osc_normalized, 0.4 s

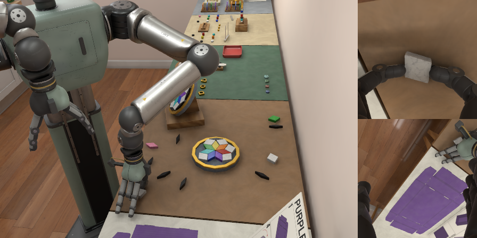R 398 -105 328, 0 0 -100, 0 100 0, 126, tips 0 -75 145, 23 74 147, 0 74 147, -23 74 147. L 409 67 6, 4 -6 -100, -62 78 -7, 28, tips 0 24 130, 23 -100 131, 0 -22 131, -23 -98 133. Base. Camera 1191 -153 851, -73 37 -57, 50 86 -8

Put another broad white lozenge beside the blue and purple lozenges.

[0.000, 0.000, 0.000, 0.000, 0.000, 0.000, -1.00, 0.000, 0.000, 0.000, 0.000, 0.000, 0.000, 0.000, 0.000, 0.000, 0.000, 0.000, 0.000, -0.001, 0.003, 0.041, -0.001, 0.000, -0.014, 0.81, 0.000, 0.006, -0.010, 0.000, 0.042, 0.037, 0.000, 0.011, -0.010, 0.000, 0.037, 0.038, 0.000, 0.000, 0.000]
